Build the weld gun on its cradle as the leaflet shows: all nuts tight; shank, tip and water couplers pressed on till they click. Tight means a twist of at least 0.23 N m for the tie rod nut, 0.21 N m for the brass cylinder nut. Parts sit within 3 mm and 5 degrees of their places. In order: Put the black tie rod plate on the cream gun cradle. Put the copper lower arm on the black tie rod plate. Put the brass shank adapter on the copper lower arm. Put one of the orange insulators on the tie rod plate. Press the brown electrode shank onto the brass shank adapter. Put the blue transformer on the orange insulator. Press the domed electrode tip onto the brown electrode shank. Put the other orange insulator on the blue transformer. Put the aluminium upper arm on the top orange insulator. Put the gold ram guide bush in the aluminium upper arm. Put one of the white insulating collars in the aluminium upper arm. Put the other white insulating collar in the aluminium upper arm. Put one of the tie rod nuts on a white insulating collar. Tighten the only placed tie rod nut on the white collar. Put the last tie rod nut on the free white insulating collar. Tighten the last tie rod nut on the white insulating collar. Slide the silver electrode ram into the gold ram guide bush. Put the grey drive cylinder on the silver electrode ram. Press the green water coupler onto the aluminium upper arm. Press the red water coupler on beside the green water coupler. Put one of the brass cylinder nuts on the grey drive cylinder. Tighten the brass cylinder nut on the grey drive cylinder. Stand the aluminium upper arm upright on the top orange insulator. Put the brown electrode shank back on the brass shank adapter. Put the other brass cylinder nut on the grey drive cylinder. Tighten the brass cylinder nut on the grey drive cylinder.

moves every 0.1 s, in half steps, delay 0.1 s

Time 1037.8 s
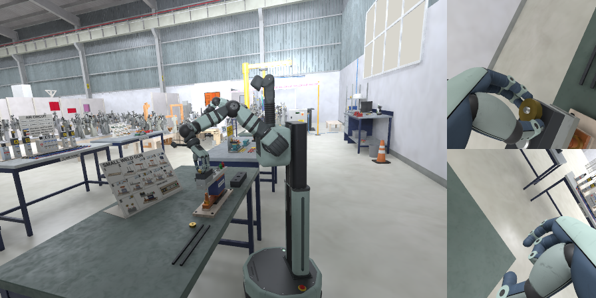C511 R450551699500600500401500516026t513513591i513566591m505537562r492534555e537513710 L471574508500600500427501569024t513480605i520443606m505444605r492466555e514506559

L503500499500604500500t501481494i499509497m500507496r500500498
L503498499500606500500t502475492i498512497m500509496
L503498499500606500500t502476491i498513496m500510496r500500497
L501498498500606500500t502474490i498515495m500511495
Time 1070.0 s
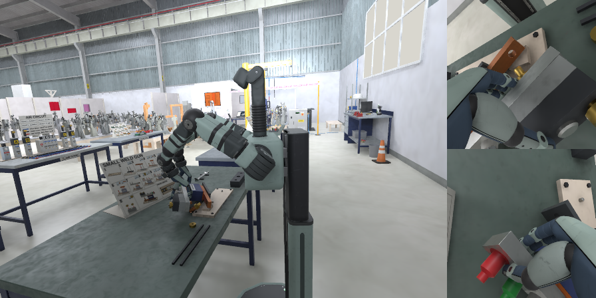C511 R434610570456588486585547523015t512526604i516553605m504554605r489553602e483521592 L443607513478597491407476473071t513502605i518417606m503419606r490419603e475511475

R517474502495500518500e525492535 L522474505495498518500r500508501
R517474502494500520500e526492536 L522476505495498518500
R519476503494502520500e527492534 L524476506496498516500
R519474503493502519500e527494534 L524476506496498516500
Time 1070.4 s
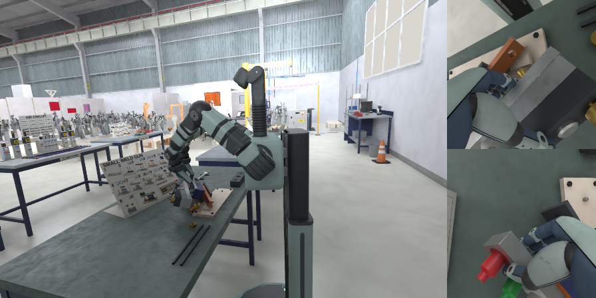C511 R436606570446582483579557522015t512526604i516554605m504554605r489553602e489519601 L446603514466593488410464474071t513502605i518417606m503419606r490419603e482505477

R519476503494500517500e525498531 L524480506496500516500
R517478502494500515500e522498523 L523482503497500514500t503460495i499515502m500518498
R513480500496500512500 L520486501499498511500
R511484501497500510500 L515490501498498508500m500518499r500507500
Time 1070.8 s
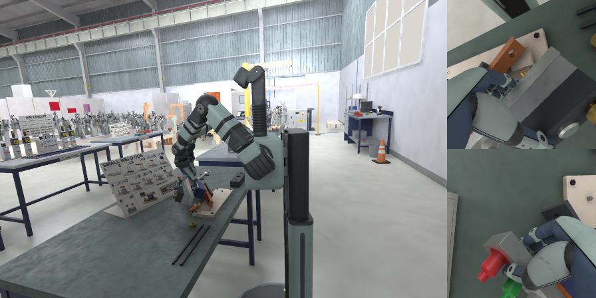C511 R438603571437575480573566519015t512526604i516554605m504554605r489553602e494518607 L449599515456589485415454476070t513501605i518418606m503420606r490419604e488499479

R509486500 L512492502
hold
R505490498498500504500 Lr500508501
hold
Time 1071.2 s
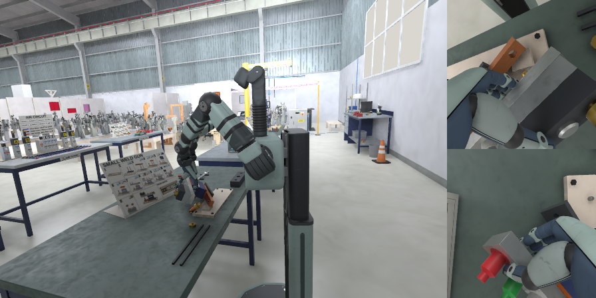C511 R439602571435573480571568519015t512527604i516554605m504554605r489553602e496517609 L450598515453587484416451476071t513502605i518418606m503420607r490419603e490498479

hold
hold
Lr500507500
hold
Rt504536480m500486493
Lr500508501
hold
hold
hold
Lr500507500
hold
hold
Lr500508501
hold
hold
hold
Lr500507500
hold
hold
Lr500508501
hold
hold
hold
hold
Lr500507500
Lt502459495
hold
Lr500508501
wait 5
R507490499 L509496500501500503500
R509488500497500505500 L511496501500500504500
R511486501496502507500 L513492500499498506500
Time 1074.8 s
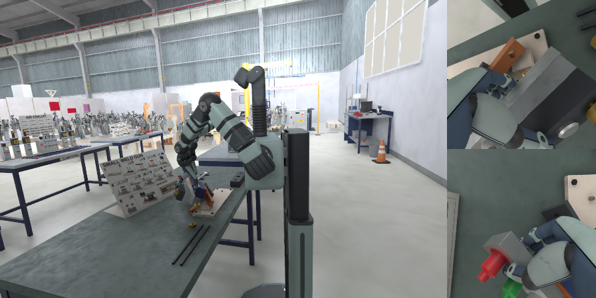C511 R439602571434573480570569519015t512526604i516554605m503554605r489553602e496517609 L449598515453587484416451476071t513502605i518418606m503420607r490419604e490498479

R513484500496502512500 L517490502500498509500
R517482502495500513500 L519488503498498512500
R519480503494500515500 L523486503497498514500
R521480504495500518500 L525484504496498516500e522488505
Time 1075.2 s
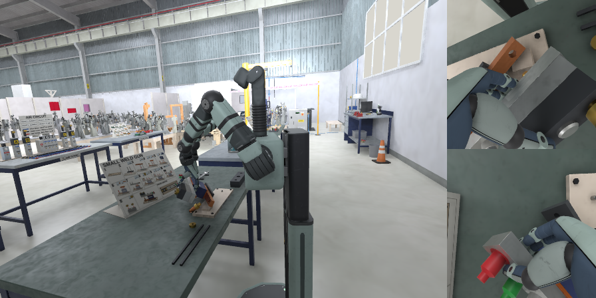C511 R440601571430568478566573517015t512527604i516554605m503555605r489553602e500518612 L451596515449584483419446477071t513502605i518418606m503420607r490419604e494496480

R521480502495500518500 L527484505495498518500e519490503
R521482502494500520500 L528486503495498518500r500507500e521490504
R521482504493500519500t505535481i500476490m501486494 L528488503498498517500e521490507
R521482504494500517500 L527488505498498517500e523492507
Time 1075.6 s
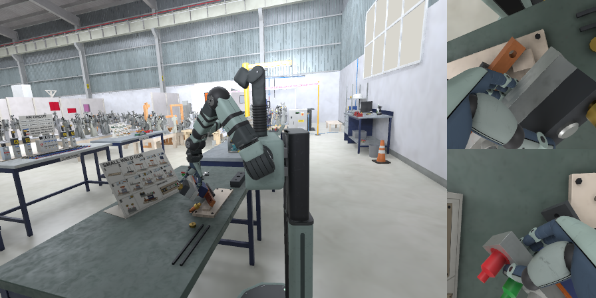C511 R443598572423559477557581515015t512527604i516554605m502554605r489553602e506519618 L455593516439577480426436478071t513502605i518418606m503420607r490419604e499493481

R521484504495500518500i499477491 L529490504495500518500r500508501e520494508
R521484504494500520500i495480492 L529490504495500518500e520494510
R521484504494500520500 L529492504496498516500t504458495e520494510
R521486502495500518500i499476490 L528492503496498516500e517498511
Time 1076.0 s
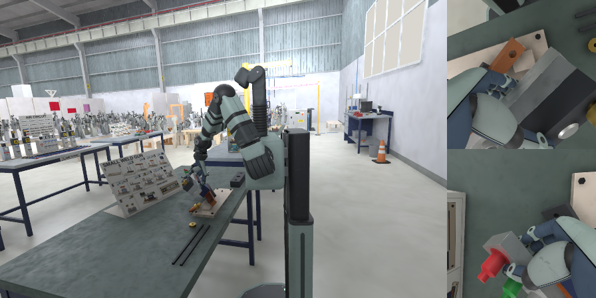C511 R447596573416548474547587512015t512527604i518554606m502555605r489554602e512522624 L459590518430568478435427481069t512501605i517418606m503420607r490420604e505491482

R520488501494502515500 L524494501497498514500e513498509
R516488499495502513500t506535481i500475489 L520496501498498512500r500507500e507500508
R512490499496500512500 L518498500500500509500e500502504
R510490498 L514500498499500506500e496502503
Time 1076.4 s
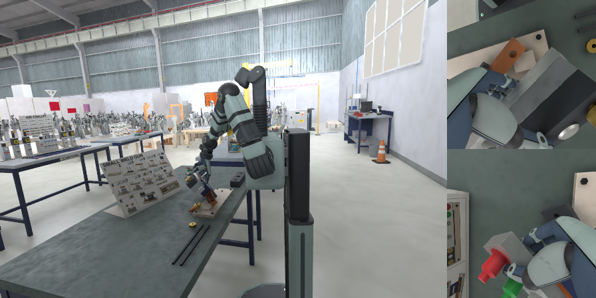C511 R450594574412539474538592510015t511527604i517554606m502555605r489554602e518525628 L463588519423560476443420483070t512502605i518419606m503420607r490420604e508490484

R507492499497500505500i497478491r501493497
L505502498502498501500m500517498
hold
hold
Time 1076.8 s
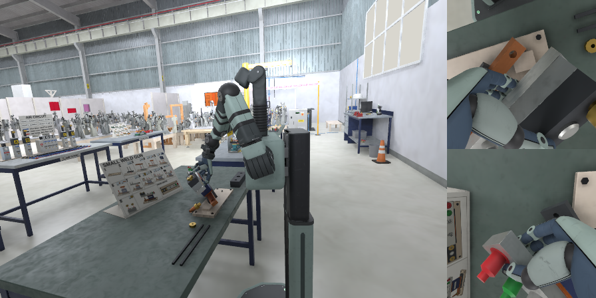C511 R451594574411536473535593509015t512527604i519554606m502555605r489554601e519527630 L464588519422557476445418483071t513503604i517419606m503420607r490420603e508490484

Ri497477490r501494498
hold
Ri495478491
R503492499i491481493
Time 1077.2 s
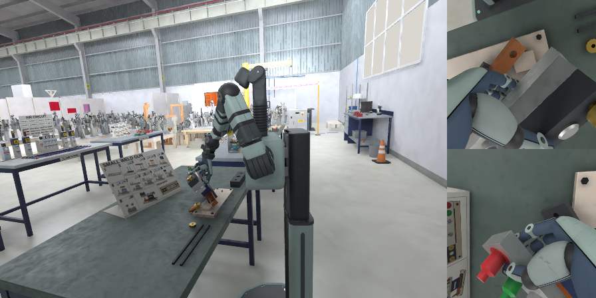C511 R451594574411536473535593509015t513527604i526554606m502555605r490554601e519527630 L464588519422558476445418483071t512503604i518419606m503420607r490420603e508490484

Ri493478491
R504494497t506534481i498475489
hold
Lr499507501
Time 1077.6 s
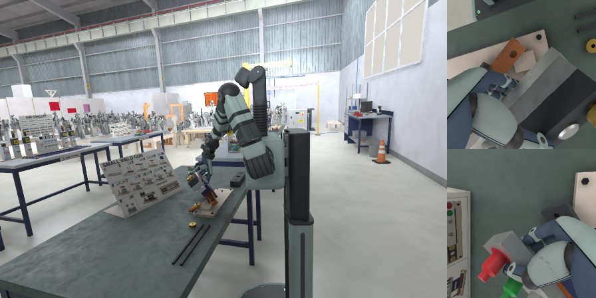C511 R451594574411536473535593509015t512527604i517555606m502555605r490554602e519527630 L464588519422557476445418483071t512503604i518419606m503420607r490420603e508490484

Ri496476490m501485493
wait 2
Lt504457495
hold
Ri498475489
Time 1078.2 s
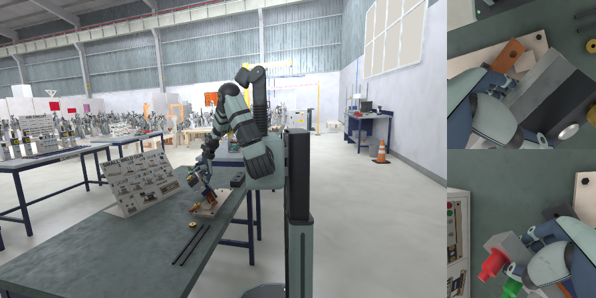C511 R451594574411536473535593510015t512527604i518555606m501555605r490554602e519527630 L464588519422558476445418483071t512503604i518419606m503420607r489420604e508490484

Lr500507500
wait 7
Lt505457495
hold
hold
hold
Ri500474488r500494498
L505502496
R502494496 L503502495 B499499500
R500494496 L501502494
R498492495 L501502494 B498499499
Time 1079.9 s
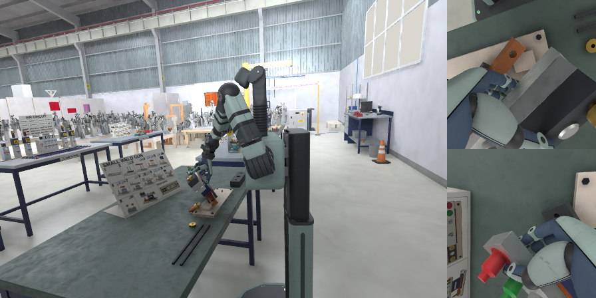C511 R450594574411536473535593510015t512527604i518554606m501555605r489554601e519526630 L464588519422558476445418483071t513503604i517419606m503420607r489420603e509490484

R497492494 L497502492r500508501 B496498499
R495494493 L496502491 B495497499
R493494492 L496502491 B495497499
R491494491 L494502490r500507500 B495497499
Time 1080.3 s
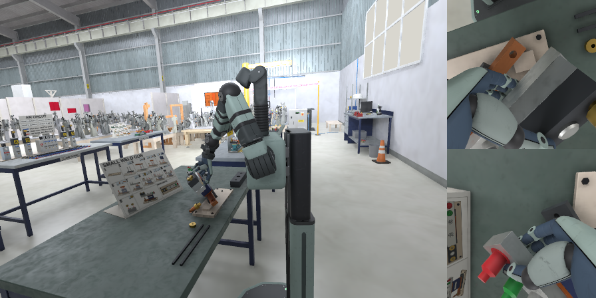C511 R451594574411536473535593509015t512527604i518554606m501555605r489554601e519526629 L464588519422557476445418483071t513503604i517419606m503421607r489420604e509490485

R489494490 L490502488 B494496499
R489494487 L489502487 B493496499
R489492487 L489502487t504457495 B493496499
R487492486499498502500i498475489m503484493 L489502487502496501500r500508501 B492495498
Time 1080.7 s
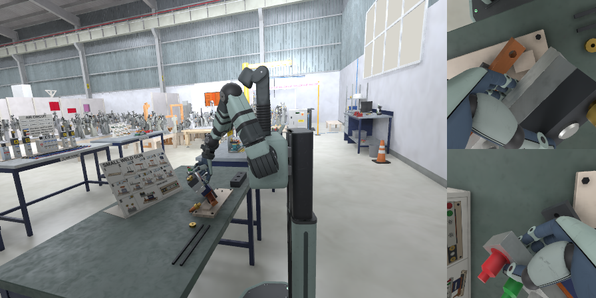C511 R450594574411536474535593509015t512527604i518554606m501555605r489554601e519524629 L464588519422558476445418483071t513502604i517419606m503420607r489420603e511490485

R483494485 L486502484 B491494498
R483494485 L483502485 B490494498
R483492485 L483502485r500507500 B490494498
R481492484 L483500485 B489494498
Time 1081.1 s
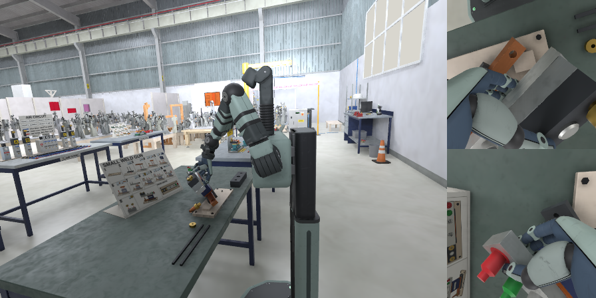C511 R450594574411537473535593510015t513527604i519554606m503555605r489554601e520522628 L464588519422558476445418483071t513503604i517419606m503420607r489420604e513491486

R478494482 L480502483502498501500 B489493498
R478494482498498504500 L481502481 B488493498
R478494482 L481500481502498501500t504456495r500508501 B488493497
R476492481 L479500480 B488493497
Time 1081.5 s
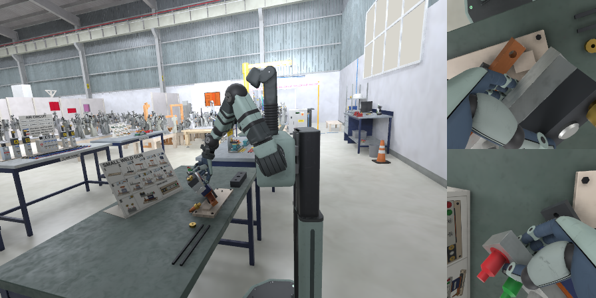C511 R450594574411536473535593509015t513527604i519554606m503555605r489554601e521521627 L464588519422558476445418483071t513502604i517419606m503420607r489420603e516491488

R474492480 L477500479502498501500 B487492498
R474494480 L474500480r500507500 B486492498
R475494478 L475500478502498501500 B486492497
R475492478499498502500 L475500478 B486491497
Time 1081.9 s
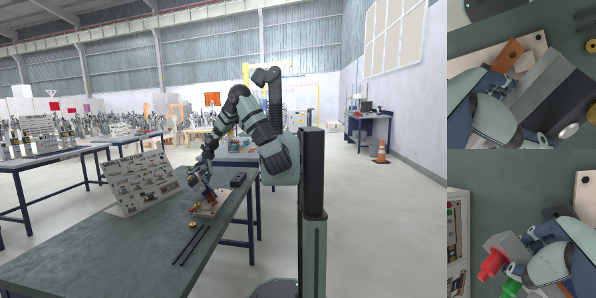C511 R450594574411536474535593509015t513527604i519554606m503555605r489554601e522520625 L464588519422558476445418483071t513502604i517418606m503420607r489420604e519492489

R473494477 L475500478502496501500 B486491497
R473494477 L475500478r500508501 B486491497
R472494476 L473500477 B486491497
R471494478498498504500 L473500479 B485491497
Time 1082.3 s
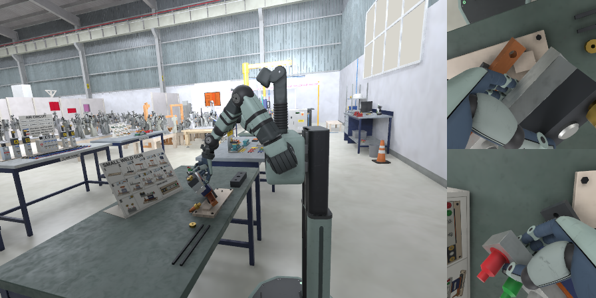C511 R450594574411537474535593510015t513527604i519554606m503555605r489554601e524520623 L464588519422558475445418483071t513502604i517418606m503420607r489420604e523493491

R471494478 L473500479r500507501 B485492497
R473492477i497474488 L475498478502498501500t503456495 B485492498
R472492476499500502500 L473498477 B485491497
R473494475 L473500477r500506500 B485491497
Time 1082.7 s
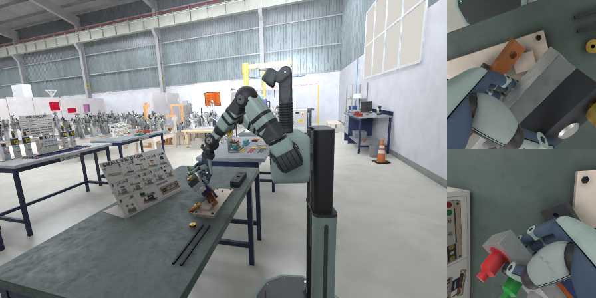C511 R450594574411536473535593510015t513527604i519554606m503555605r489554601e527520621 L464588519422558476444419483071t513502604i517418606m503420607r489420604e527494493

R474494476 L475498478501498503500 B486491497
R474494476498498504500 L475498478 B486491497
R473494477 L475498478502498501500r501507501 B486491498
R475494478 L476498481 B486492498
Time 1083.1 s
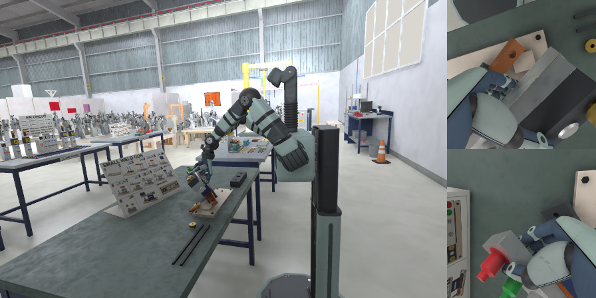C511 R450594574411536473535593510015t513527604i519554606m503555605r489554601e530521619 L464588519422558476445418484071t513502605i517418606m503420607r489420604e530495495

R474494476497500501500 L475498478502498501500 B486492497
R474494476 L477498479e477514488 B486492497
R476494476499498502500 L477498479r500506500 B487492498
R480494478 L479498480502498501500 B487492498
